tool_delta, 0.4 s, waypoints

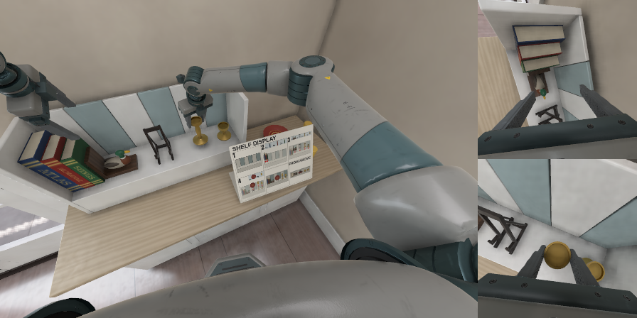R -203 493 599, -26 91 33, 78 0 62, 59. L -557 344 425, -23 90 37, -30 -43 85, 112. Base. Camera 1522, 0 79 61, 100 0 0

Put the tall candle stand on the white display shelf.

R501502501500500500490 L499499500500500500500 B500500501
